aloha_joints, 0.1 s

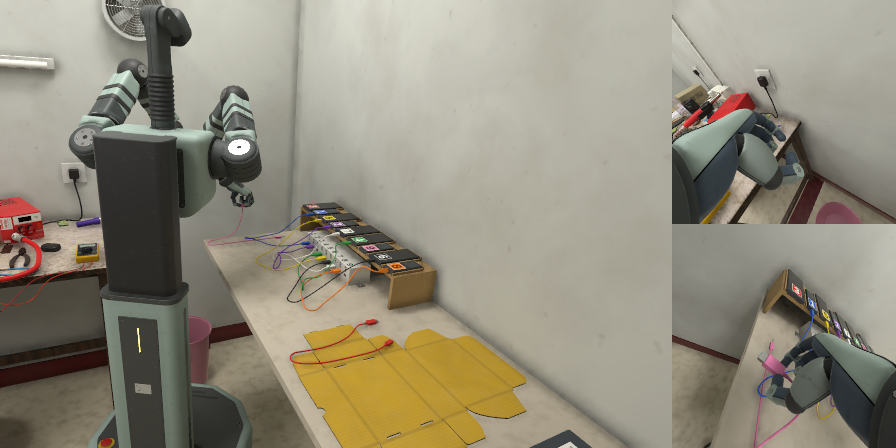R joints 125 -14 40 108 67 -20 97, 436 -123 121, 12 0 -99, 14 -99 1, 5, tips 14 26 90, 16 50 92, 6 38 53, -8 36 47. L joints 138 -1 22 114 57 -2 100, 526 257 204, 50 0 -87, 0 -100 0, 11, tips 15 -23 90, 15 -56 92, 5 -37 62, -9 -34 55. Torso joints 751. Base. Camera -1136 -533 647, 94 3 -33, 6 -100 8
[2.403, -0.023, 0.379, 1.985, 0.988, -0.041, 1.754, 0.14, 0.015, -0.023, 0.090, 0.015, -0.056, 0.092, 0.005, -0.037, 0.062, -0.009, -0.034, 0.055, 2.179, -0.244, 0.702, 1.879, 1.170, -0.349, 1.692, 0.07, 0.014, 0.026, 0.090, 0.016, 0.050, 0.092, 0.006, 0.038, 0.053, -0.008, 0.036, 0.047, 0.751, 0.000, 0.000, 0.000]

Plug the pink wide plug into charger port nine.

[2.403, -0.023, 0.380, 1.985, 0.988, -0.041, 1.754, 0.14, 0.015, -0.023, 0.090, 0.015, -0.056, 0.092, 0.005, -0.037, 0.063, -0.009, -0.034, 0.055, 2.238, -0.251, 0.751, 1.971, 1.148, -0.283, 1.656, 0.00, 0.015, 0.036, 0.086, 0.017, 0.040, 0.087, 0.006, 0.037, 0.053, -0.008, 0.035, 0.048, 0.751, 0.000, 0.000, 0.000]
